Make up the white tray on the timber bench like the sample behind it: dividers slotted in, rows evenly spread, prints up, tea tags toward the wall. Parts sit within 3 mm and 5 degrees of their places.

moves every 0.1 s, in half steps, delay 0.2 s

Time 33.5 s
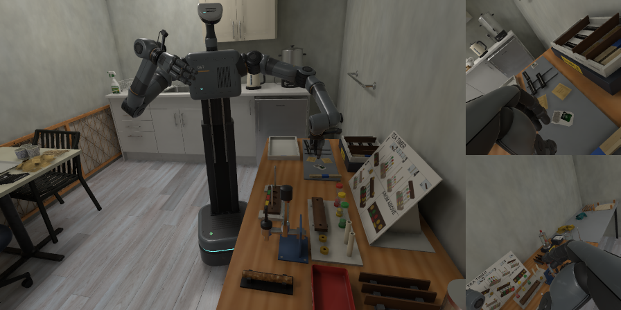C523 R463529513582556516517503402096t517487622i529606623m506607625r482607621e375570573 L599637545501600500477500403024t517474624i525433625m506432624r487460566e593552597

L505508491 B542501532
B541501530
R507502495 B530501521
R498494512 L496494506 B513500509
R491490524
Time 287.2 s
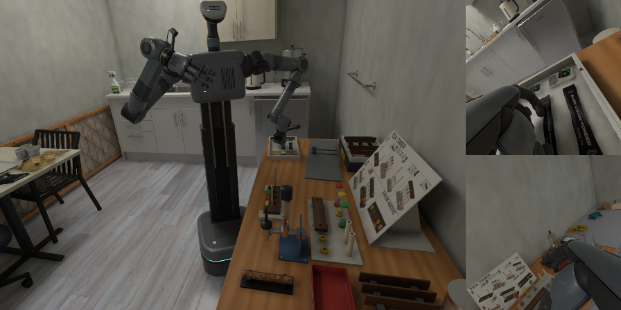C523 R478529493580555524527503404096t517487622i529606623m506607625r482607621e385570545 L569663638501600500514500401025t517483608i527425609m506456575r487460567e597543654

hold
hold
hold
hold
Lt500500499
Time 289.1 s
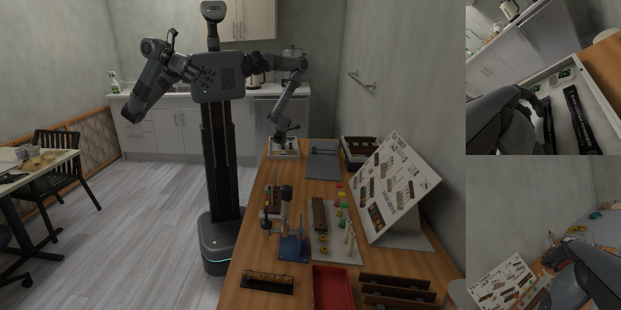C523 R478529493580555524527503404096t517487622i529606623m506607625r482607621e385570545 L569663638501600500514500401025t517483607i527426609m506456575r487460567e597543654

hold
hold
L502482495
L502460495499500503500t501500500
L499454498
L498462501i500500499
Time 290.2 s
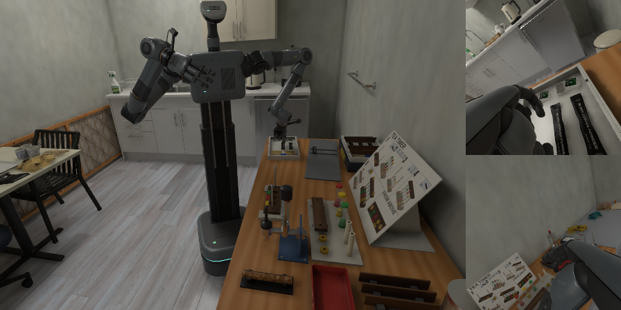C523 R479529493580556524527503404096t517487622i529606623m506607625r482607621e385570545 L569653637499600499514500401025t517483608i527426609m506456575r487460567e600532648

Lt500502504i500497505m500500504
Lt500509512i501486514m500496521
Lt500520515i502472514m500474542
Lt501523510i503471506m500451542
Lt500520503i501486501m500444526
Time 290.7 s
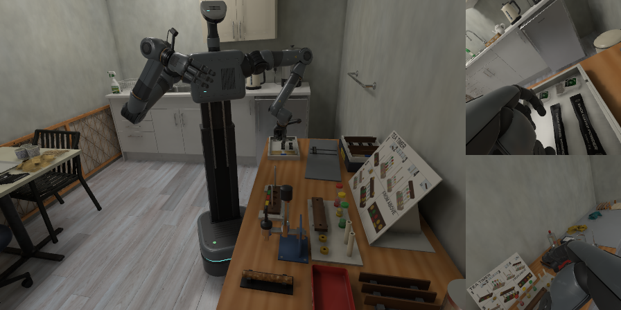C523 R479529493580556524527503404096t517487622i529606623m506607625r482607621e385570545 L570653637499600500514500401057t517497622i528402624m506444609r487460567e600532649

hold
Lt500505499i500501500m500483500
Lt500502499m500493499
Li500499500
L502496499t500498501i499507502m500503500
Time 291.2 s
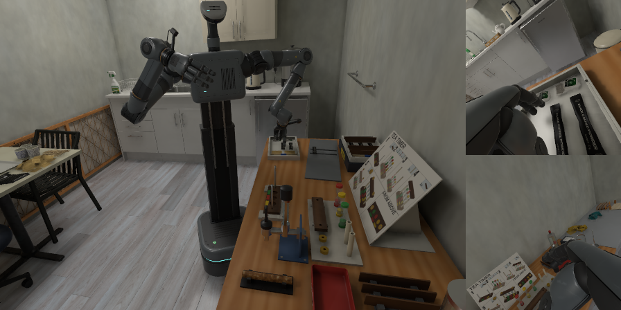C523 R479529493580556524527503404096t517487622i529606623m506607625r482607621e385570545 L570653637499600500514500401096t517512622i529395623m506395625r487460567e600532649

L514480492501490497500t500493502i499513502m500510500
L526462485502480495500t500487502i499515501m500512500
L531462480501476491500t500485501i499510500m500512500
L533470480500474489500t500488500i499509499m500512500
L534480477500472489500t500491500i499510500m500512500
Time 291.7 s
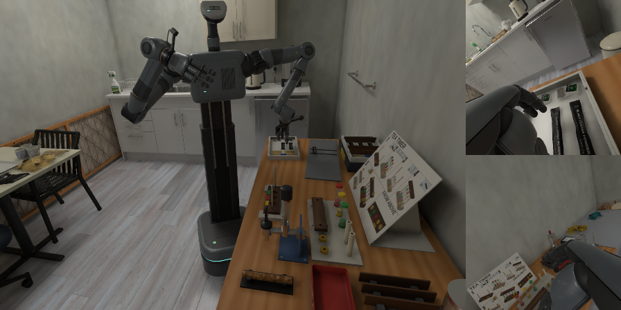C523 R479529493580556524527503404096t517487622i529606623m506607625r482607621e385570545 L574647635504600500526499403075t517500624i528410625m506406625r487460567e602521639

L536488478499470487500t500489500i499511500m500512500
L539492479497470488500t500489500i499512500m500512500
L541492478496470491500t500490500i499511500m500512500
L541494478496470495500t500491500i499506500m500505500
L542496476495470498500t500493500i500503500m500505500e493480475
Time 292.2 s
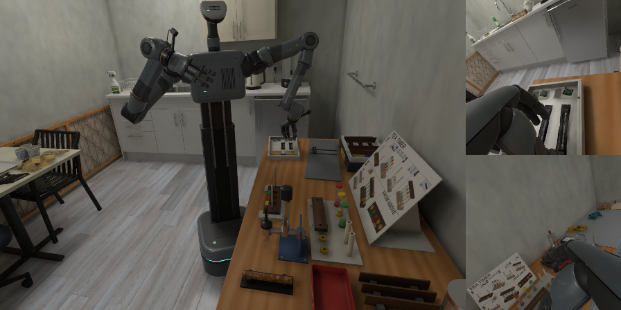C523 R479529493580556524527503404096t517487622i529606623m506607625r482607621e385570545 L585644629514599501551494414041t517484624i526427625m506425625r487460567e602511626

L542498476494470501500t500498499i500503499m500503499r500500499
L543500477494468501500t500499500i500501500m500502500r500500501
L543500479494468501500t500498500i500501500r500499500
L543502477494470501500t500494499i500502500m500502500r500500498
L543504477495470504500t500499500i500501500m500501500r500500499
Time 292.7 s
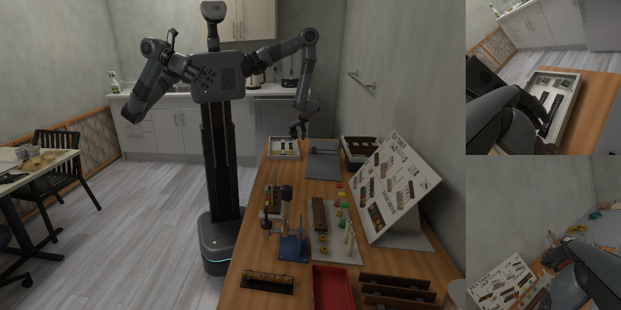C523 R479529493580556524527503404096t517487622i529606623m506607625r482607621e385570545 L596643622515599500574489433031t517478624i526430625m506430625r487460567e601508624

L543506477495470509500i500499500m500499500r500500501
L541508478497470512500t500502500m500499500
L541512478499472513500r500500501
L539522479498472512500
L538534482499472509500
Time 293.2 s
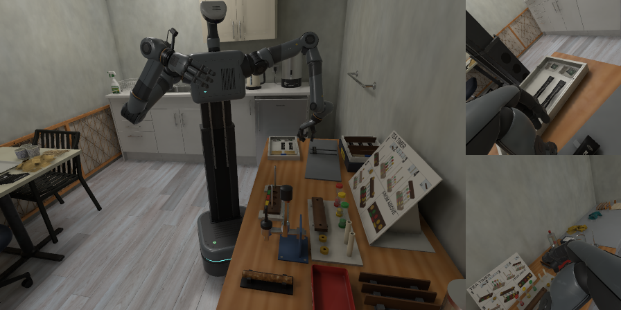C523 R479529493580555524527503404096t517487622i529606623m506607625r482607621e385570545 L607645616507600500590494456030t517477623i526430625m506430624r487459567e603516631

L532540484499476509500
L525538487501482506500
L515524494501490502500
hold
hold
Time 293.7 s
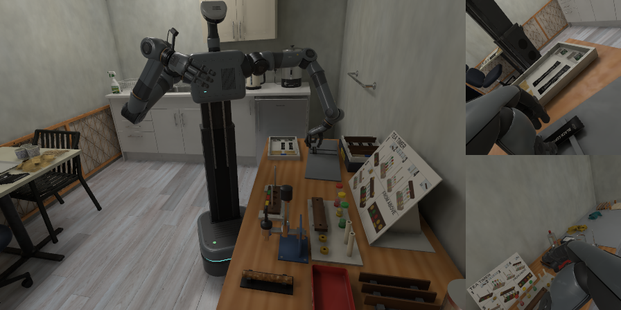C523 R479529493580556524527503404096t517487622i529606623m506607625r482607621e385570545 L615654612500600500597501474030t517477623i526430625m506430624r487460567e604535639

hold
hold
hold
L499514498
L498524496
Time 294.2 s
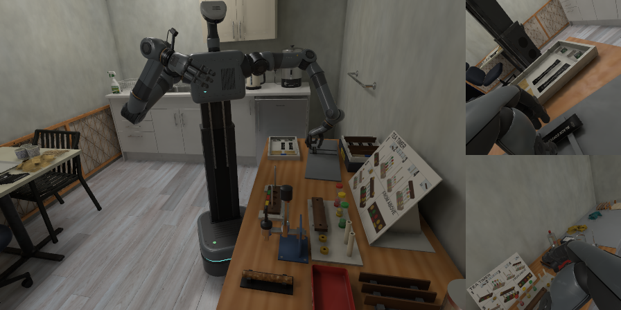C523 R479529493580556524527503404096t517487622i529606623m506607625r482607621e385570545 L614654612500600500597500474030t517477623i526430625m506430624r487460567e604534639

L499524498498498501500
L502516499
L500508500
hold
hold
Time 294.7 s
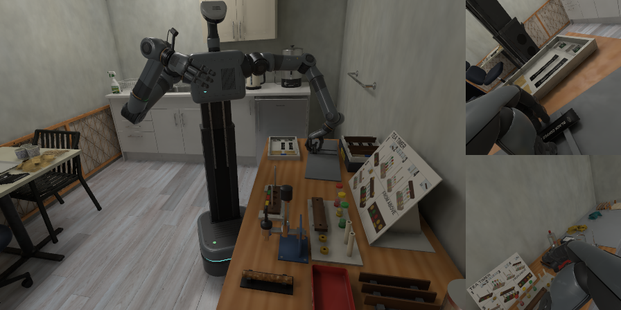C523 R479529493580556524527503404096t517487622i529606623m506607625r482607621e385570545 L614659611500600499597500475030t517477623i526430625m506430624r487460567e603540640

Lt500496500i500505500m500505500
hold
Lt500496500
Lt500499500m500501500
Lt500497500i500502500m500501500r500500498
Lt500501500i500501500r500501500
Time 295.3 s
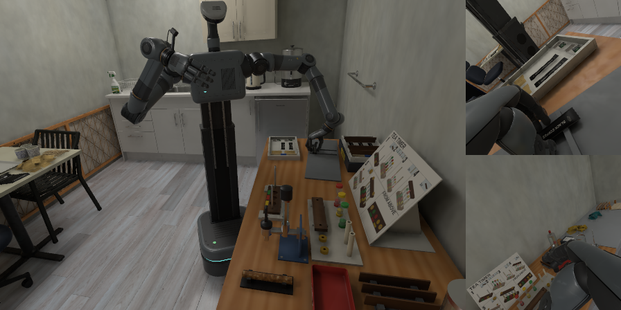C523 R479529493580556524527503404096t517487622i529606623m506607625r482607621e385570545 L614659611500600499597500475021t517473623i525435625m506435624r487460567e603540640

Lt500497499i500502499m500502499r500500499
Li500502499m500502499r500500498
Lr500500497
Lt500498500i500501500m500501500r500500497
hold
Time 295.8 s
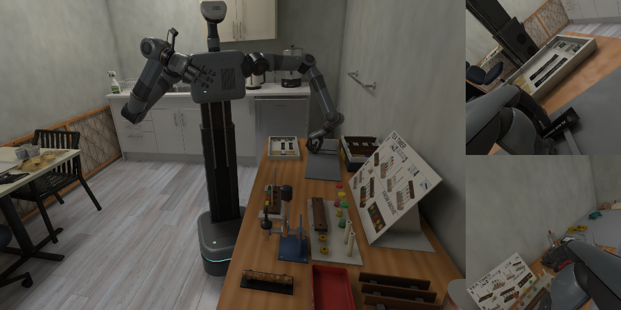C523 R479529493580556524527503404096t517487622i529606623m506607625r482607621e385570545 L614659611500600499597500475017t517471623i525437624m506437624r487460564e603540640

Lr500499498
hold
Lm500501500
L498492501
L498476501t500501500
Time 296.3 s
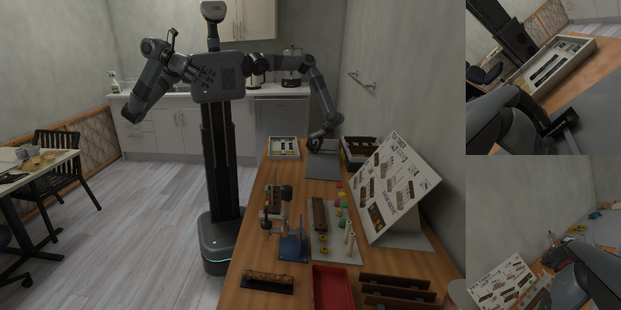C523 R479529493580556524527503404096t517487622i529606623m506607625r482607621e385570545 L614659611500600499597500475016t517470623i525438624m506437624r487459561e603540640

L486458508501500497500r500500501
L458448520500498496500r500500502
L430452534501496491500m500499500
L407466546501496487500t500501501
L396480553502496488500r500501501
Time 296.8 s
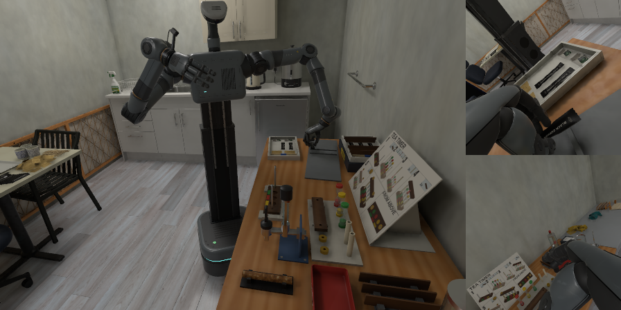C523 R479529493580556524527503404096t517487622i529606623m506607625r482607621e385570545 L604648617506600500597494477017t517471623i525438624m506437624r487459563e603520635

L395490556505496496500t500499500
L400498556505494507500m500501500
L403504557504494515500t499500500i500497501m500498501r500500503
L406510555503494527500t500501501
L412516553502494540500t500501500
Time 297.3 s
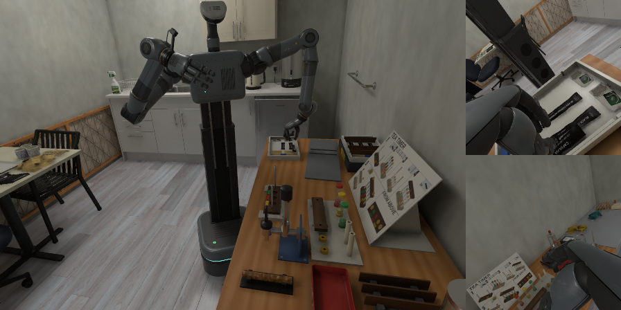C523 R478529493580556524527503404096t517487622i529606623m506607625r482607621e385570545 L579646631505600504598496481017t517470623i525437624m506437624r487460565e601509625

L427522542500494541500
L446524532500496530500
L467518519498498516500
hold
hold
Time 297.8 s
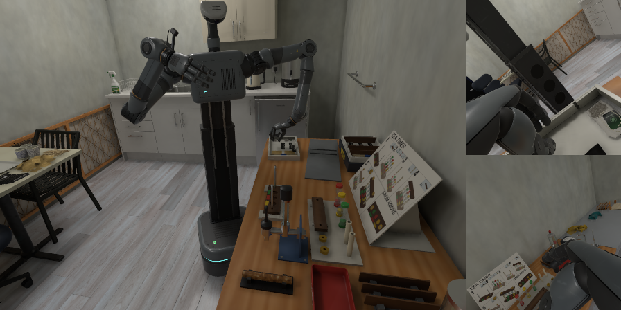C523 R479529493580556524527503404096t517487622i529606623m506607625r482607621e385570544 L561651641477597503596524485020t517471623i525435625m506435625r487460567e602523640

hold
hold
L499518498503500501500
L498534496
L498534496
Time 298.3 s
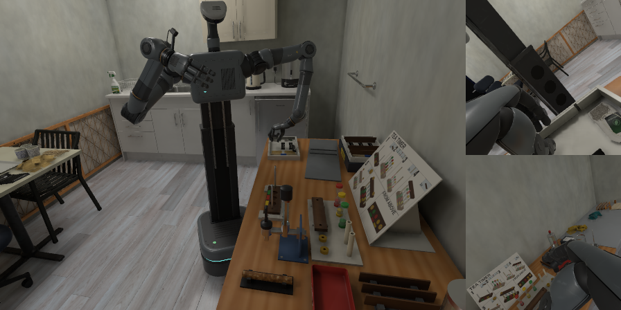C523 R479529493580555524527503404096t517487622i529606623m506607625r482607621e385570545 L560652641476597504596524485020t517471623i525435625m506435625r487460567e602525642

L500522500
L500510500
hold
hold
hold
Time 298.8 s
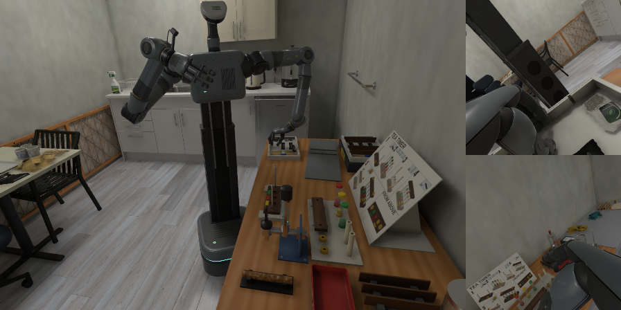C523 R479529493580556524527503404096t517487622i529606623m506607625r482607621e385570545 L560658640476597504596525485020t517471623i525435625m506435625r487460567e601531645

Lt500503501i500497500m500498500
L500502500
Lt500504501m500498500
hold
Lt500505500
Lm500499500
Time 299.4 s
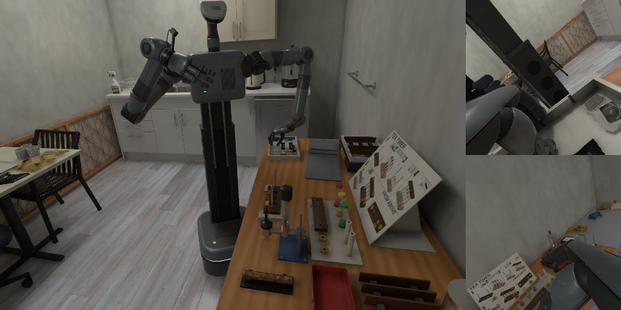C523 R478529493580555524527503404096t517487622i529606623m506607625r482607621e385570545 L560658640476597504596524485023t517472623i525432625m506433625r487460567e602531645

Lt500505500
hold
L500500500t500505501
L500492500
L500482500t499504501m500499500
L500472500t500499500
L500468500t500497500
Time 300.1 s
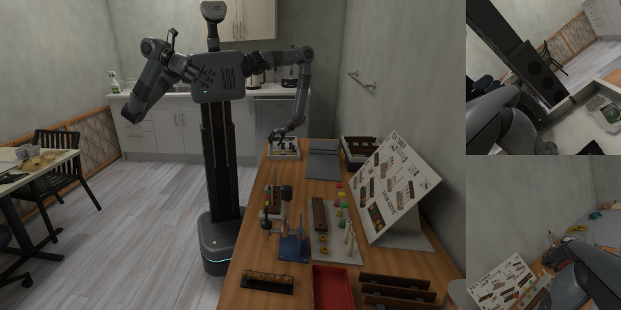C523 R479529493580556524527503404096t517487622i529606623m506607625r482607621e385570545 L560655640476597504596524485029t517478624i525432625m506432625r487460567e602529644

L500478500
hold
hold
hold
L504490498499508498500
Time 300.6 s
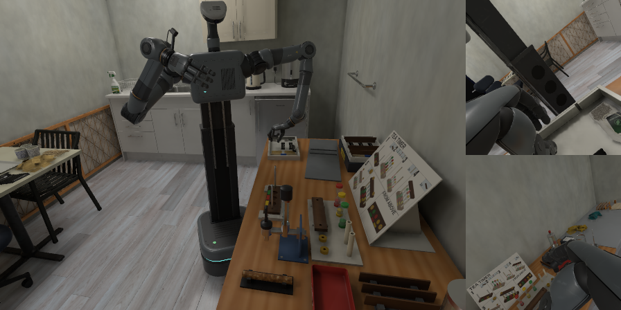C523 R479529493580556524527503404096t517487622i529606623m506607625r482607621e385570545 L560651640476597504596524485026t517475624i525432625m506432625r487460567e602524641

L508480494497518497500
L515484489497528497500
L519496488496534495500
L519502488494536496500
L521502489494536496500
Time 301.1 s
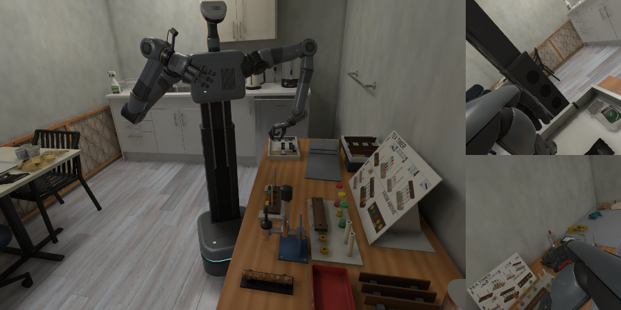C523 R478529493580555524527503404096t517487622i529606623m506607625r482607621e385570545 L563649639479598506592521467026t517475624i525432625m506432625r487460567e603520637

L521502489496536495500
L519504488495536493500
L519504488495536493500
L519502490496536495500
L519502490494538496500
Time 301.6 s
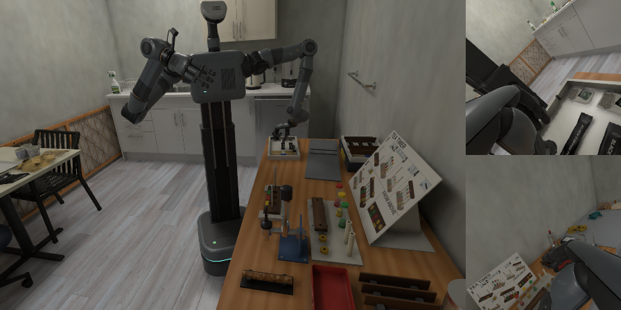C523 R479529493580556524527503404096t517487622i529606623m506607625r482607621e385570545 L569650635486599507576515437026t517475624i525432625m506432625r487460567e603522637

L519502490493538494500
L519502490495536493500
L519502490496536495500
L519504488496536495500
L519504490494536496500
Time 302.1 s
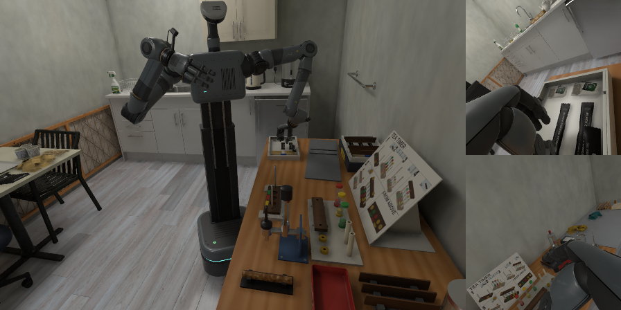C523 R479529493580556524527503404096t517487622i529606623m506607625r482607621e385570545 L574650632492599506550509414026t517475624i525432625m506432625r487460567e603524638

L519502490493536494500
L519502490495536493500
L519502490496536495500
L519502490496534495500
L517502493496530495500
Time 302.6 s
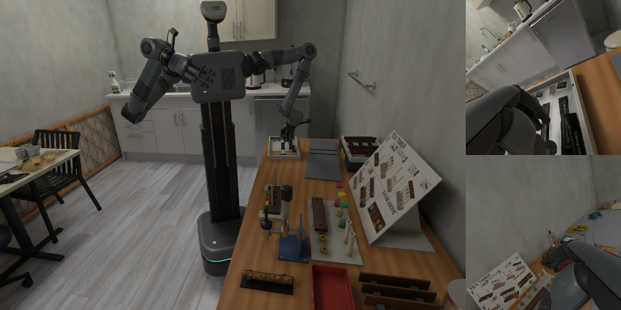C523 R479529493580556524527503404096t517487622i529606623m506607625r482607621e385570545 L580651629497600503519503402026t517475624i525432625m506432624r487460567e603527640

L511502495497522497500
L506502498
L500500500499502498500
L500500500
L500500500500500500500
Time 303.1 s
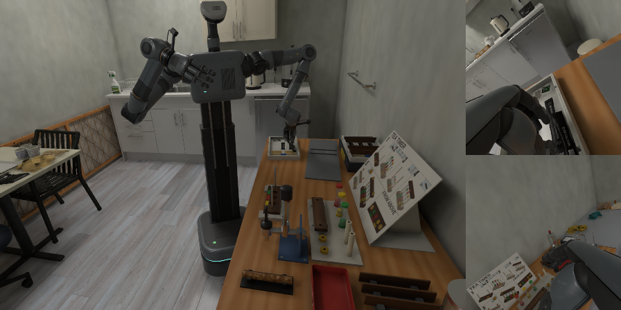C523 R479529493580556524527503404096t517487622i529606623m506607625r482607621e385570545 L583651628500600500503500400026t517475624i525432625m506432625r487460567e603528640

hold
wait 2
Lt500504500i501495501m500504498
Lt500515502i502482503m500516486
Lt500528500i503471500m500523469
Lt500531498i503470497m500518458
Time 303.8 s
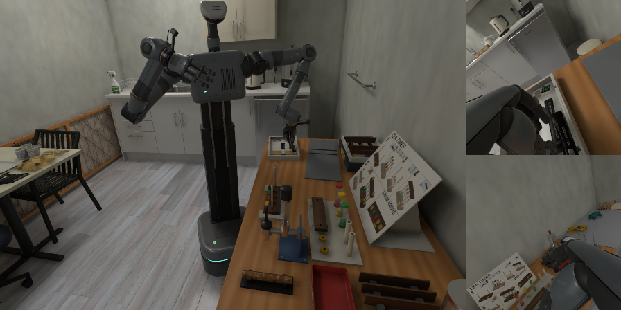C523 R479529493580556524527503404096t517487622i529606623m506607625r482607621e385570545 L583652628500600500503500400031t517480625i526425627m506439620r487460567e603528640

Lt500524496m500507468
hold
Lm500500494
hold
hold
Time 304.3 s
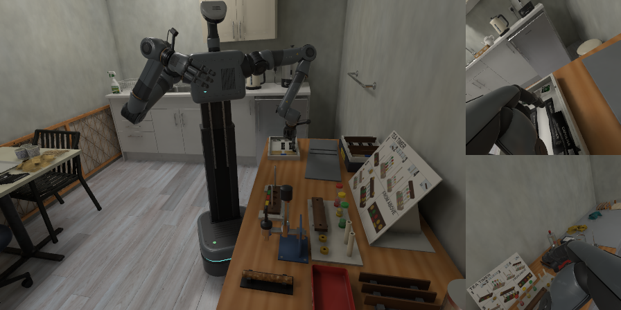C523 R479529493580556524527503404096t517487622i529606623m506607625r482607621e385570545 L583652628500600500503500400070t517512622i529395624m506456576r487460567e603528640

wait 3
L501500497500490500500t500490502i499507501
L502502495500478500500t500485502i499513501
L503502492500470500500t500483497i499514499
L504502490500466500500t500487493i499512494
L506502489500464500500t500488486i499512487
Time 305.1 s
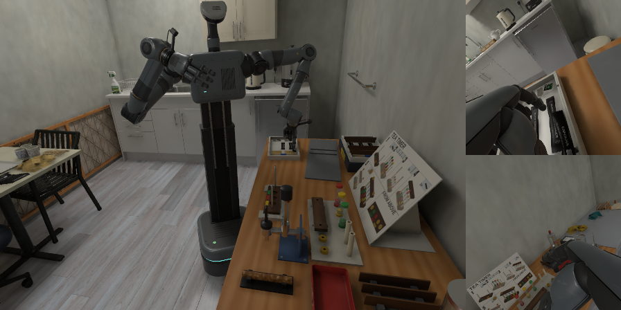C523 R479529493580556524527503404096t517487622i529606623m506607625r482607621e385570545 L583652627500600500516500401049t517498623i528408625m506456575r487460567e603527640

L504502490498462501500t500490489i499511488
L504502490498462501500t500498500i500502500m500500499r500500499
L505502491500464500500t500500498i500499498m500500499r500501500
L504502490500464500500t500502500i500499499r500501500
L505504491500464500500t500498498i500503497m500500499r500500499
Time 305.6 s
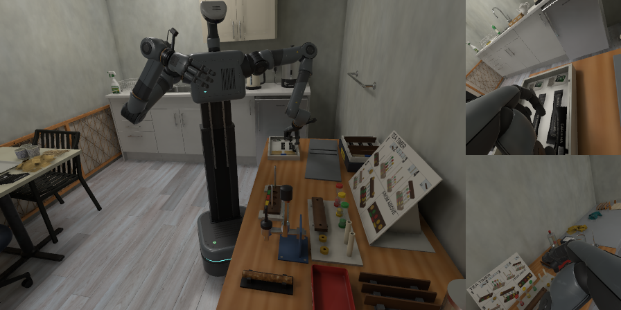C523 R479529493580556524527503404096t517487622i529606623m506607625r482607621e385570545 L585653624500600500552500414032t517487612i527420614m506456574r487460567e603525638

L505504491500464500500t500499497i500501497m500500501r500499500
L504502490500464500500t500500499i500500499m500500501
L505502491501464502500t500498500i500502500m500500499r500500499
L505502491499464503500t500501500i500499500m500499500r500500501
L504502490498464501500t500498499i500502499m500500499r500500499
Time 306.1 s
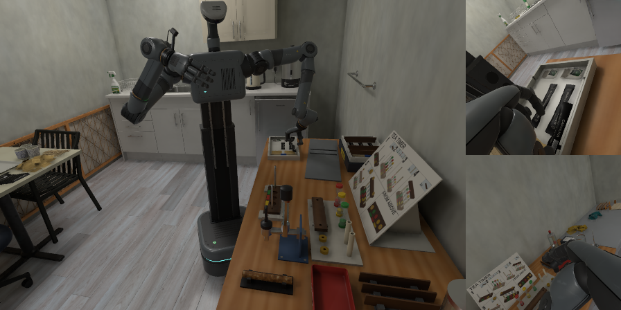C523 R479529493580556524527503404096t517487622i529606623m506607625r482607621e385570545 L586653621500600500575500434030t517486610i527422611m506456575r487460566e603525637

L504502490500464500500t500497499i500503499m500500497r500500497
L505502491500464500500i500503499r500500497
L505502491500464500500t500502500i500498500m500500502r500500502
L505504491500464500500t500498498i500502498m500500502r500500502
L503504492500466500500t500501499i500499499m500500503r500500502
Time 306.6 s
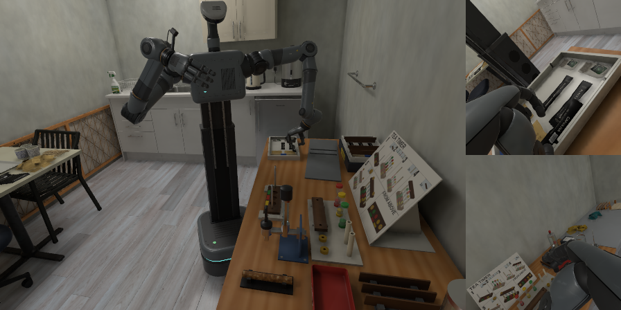C523 R479529493580556524527503404096t517487622i529606623m506607625r482607621e385570545 L587654619500600500593500463026t517483609i527424610m506456572r487460564e603524637

L503508492500472500500t500500499r500500501
L502510495500480500500
L501508497
hold
hold
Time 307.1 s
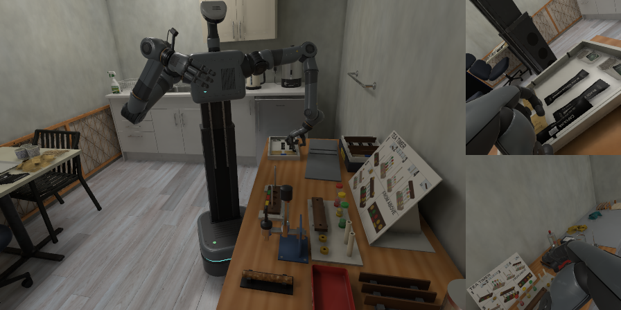C523 R479529493580556524527503404096t517487622i529606623m506607625r482607621e385570545 L588656617500600500599500485027t517484608i527423609m506456575r487460567e603525639

hold
L498516501498500501500
L497530499
L498532501
L501524502
L504516498
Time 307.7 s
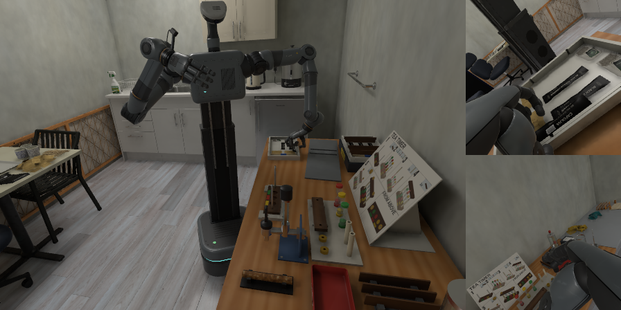C523 R479529493580556524527503404096t517487622i529606623m506607625r482607621e385570545 L587660617500600500599500485027t517484608i527423609m506456575r487460567e603531642

L506506498
L508502499
L510500498
L510500498
L509498501
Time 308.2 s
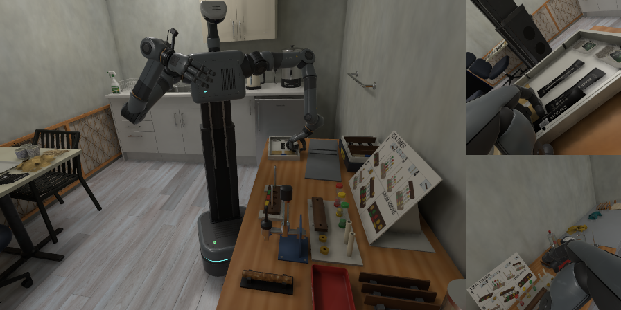C523 R479529493580556524527503404096t517487622i529606623m506607625r482607621e385570545 L589663617500600500599500485027t517484608i527423609m506456575r487460567e602534643

L506500499
hold
hold
hold
hold
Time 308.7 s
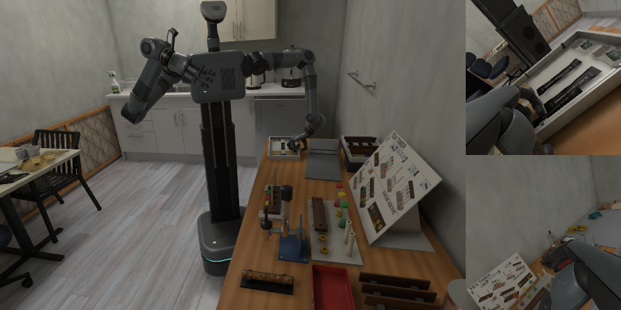C523 R478529493580555524527503404096t517487622i529606623m506607625r482607621e385570545 L590663617500600500599500484027t517484608i527423609m506456575r487460567e602534643

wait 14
Lm500501501
hold
hold
hold
hold
hold
hold
hold
Lm500499500
hold
hold
hold
L500500500
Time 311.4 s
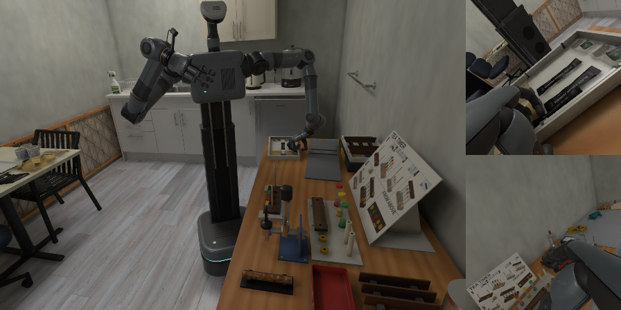C523 R479529493580556524527503404096t517487622i529606623m506607625r482607621e385570545 L590663617500600499599500484027t517484608i527423609m506456575r487460567e602534643

hold
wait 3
Lm500501501
hold
hold
hold
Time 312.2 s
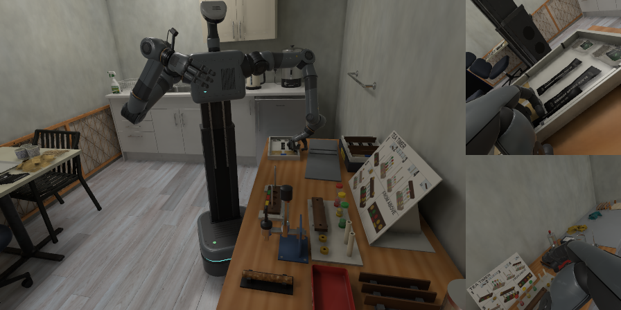C523 R479529493580556524527503404096t517487622i529606623m506607625r482607621e385570545 L590663617500600500599500485027t517484608i527423609m506457575r487460567e602534643

hold
hold
hold
Lm500499500
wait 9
Lm500501501
hold
hold
hold
hold
hold
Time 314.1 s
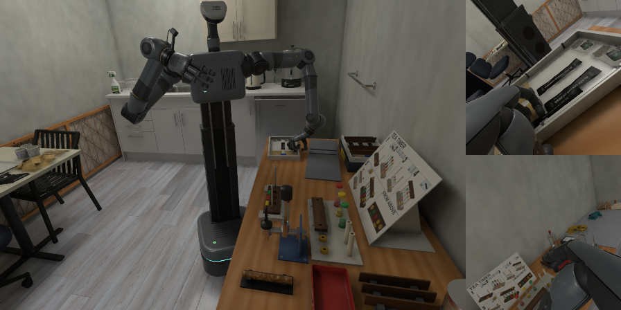C523 R479529493580556524527503404096t517487622i529606623m506607625r482607621e385570545 L590663617500600500599500484027t517484608i527423609m506456575r487460567e602534643

Lm500499500
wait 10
Lm500500501
hold
hold
hold
Lm500501501
hold
hold
hold
Lm500499500
hold
hold
hold
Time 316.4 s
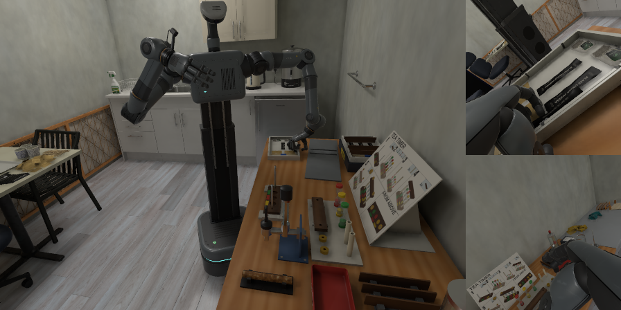C523 R479529493580556524527503404096t517487622i529606623m506607625r482607621e385570545 L590663617500600500599500484027t517484608i527423609m506456575r487460567e602534643

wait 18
Lm500501500
hold
hold
hold
hold
Lm500499501
hold
hold
hold
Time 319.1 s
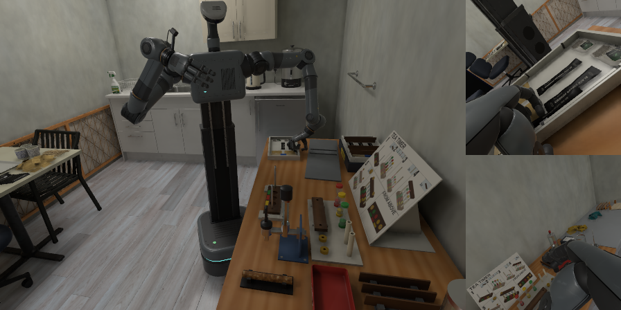C523 R479529493580556524527503404096t517487622i529606623m506607625r482607621e385570545 L590663617500600500599500485027t517484608i527423609m506456575r487460567e602534643

hold
hold
L502500499
L503498501
L504496500
L504496498
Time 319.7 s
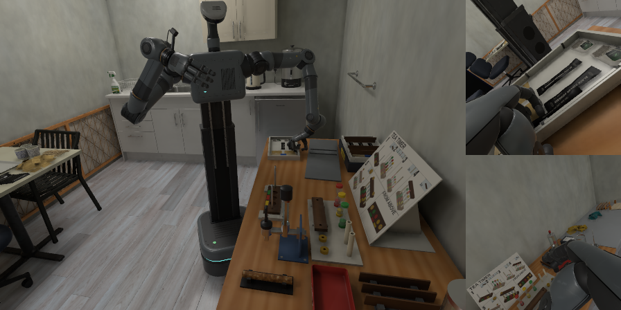C523 R479529493580556524527503404096t517487622i529606623m506607625r482607621e385570545 L591663617500600500599500485027t517484608i527423609m506456575r487460567e602534643

L504494498
L504494500m500500499
L503496501
L504496500
hold
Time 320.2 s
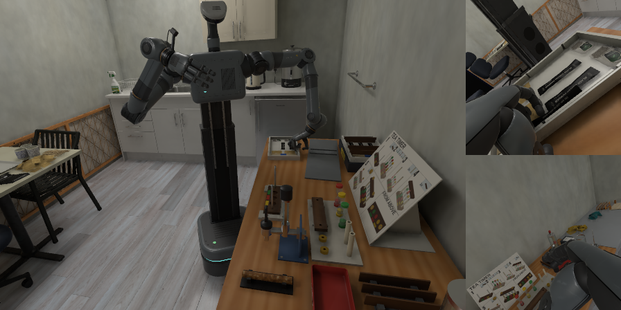C523 R479529493580556524527503404096t517487622i529606623m506607625r482607621e385570545 L592661616500600500599500485027t517484608i527423609m506456575r487460567e603533642

L504498500
L504498500
L504496500
hold
L502498499
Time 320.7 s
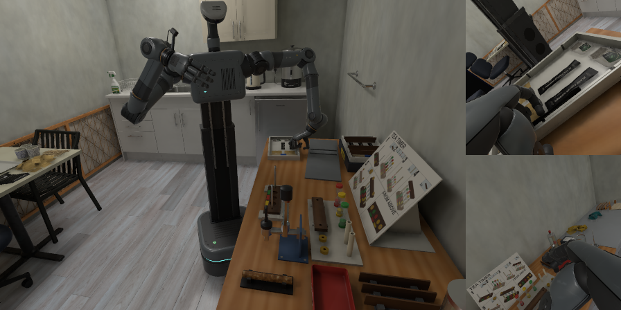C523 R479529493580556524527503404096t517487622i529606623m506607625r482607621e385570545 L593660616500600500599500485027t517484608i527423609m506456575r487460567e603532642

hold
hold
hold
L500498500
L498496501
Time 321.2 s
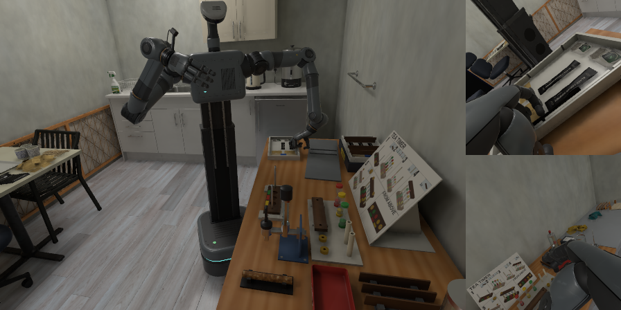C523 R479529493580556524527503404096t517487622i529606623m506607625r482607621e385570545 L593660616500600500599500485027t517484608i527423609m506456575r487460567e603532642

L498494501
L500494500
L502494499
L502494499
hold
